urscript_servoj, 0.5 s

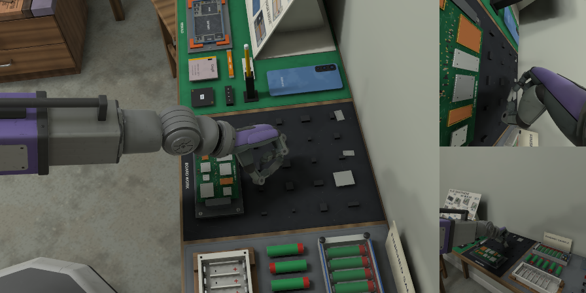R joints 4 70 89 -6 -17 -44, 745 -72 43, 36 -51 -78, 85 53 5, 9, tips 17 26 104, 17 68 106, 7 33 76, -8 30 69, -17 31 62. Torso joints 698. Base. Camera 553 -608 908, 10 58 -81, 95 -30 -10
servoj([0.0744, 1.2264, 0.089, -0.0992, -0.2969, -0.7682])
rq_move(229)
set_thumb([0.017, 0.026, 0.104])
set_index([0.017, 0.068, 0.106])
set_middle([0.007, 0.033, 0.076])
set_ring([-0.008, 0.030, 0.069])
set_little([-0.017, 0.031, 0.062])
set_torso([0.698])
set_base([0.000, 0.000, 0.0000])

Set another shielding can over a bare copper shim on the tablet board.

servoj([0.1101, 1.1870, 0.037, 0.8405, -0.4210, -1.9083])
rq_move(255)
set_thumb([0.017, 0.028, 0.103])
set_index([0.018, 0.064, 0.104])
set_ring([-0.009, 0.030, 0.067])
